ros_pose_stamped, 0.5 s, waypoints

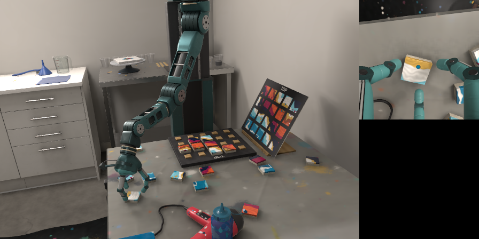R 457 -363 35, 0 0 -100, -84 55 1, 70, tips 0 -44 152, 37 22 152, -38 22 152. Base. Camera 1448 -313 705, -92 14 -37, 18 98 -6
pose: {position: {x: 0.4565, y: -0.3628, z: 0.0353}, orientation: {x: 0.477, y: -0.879, z: -0.002, w: 0.001}}
gripper: {position: 0.0704}
thumb: {thumb_x: 0.0000, thumb_y: -0.0437, thumb_z: 0.1525}
index: {index_x: 0.0374, index_y: 0.0216, index_z: 0.1521}
middle: {middle_x: -0.0378, middle_y: 0.0218, middle_z: 0.1522}
base: {forward: 0.0000, left: 0.0000, turn_left: 0.000}

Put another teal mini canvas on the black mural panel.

pose: {position: {x: 0.4569, y: -0.3633, z: 0.0172}, orientation: {x: 0.477, y: -0.879, z: -0.001, w: 0.001}}
gripper: {position: 0.0712}
thumb: {thumb_x: 0.0000, thumb_y: -0.0441, thumb_z: 0.1525}
index: {index_x: 0.0376, index_y: 0.0218, index_z: 0.1522}
middle: {middle_x: -0.0386, middle_y: 0.0220, middle_z: 0.1522}
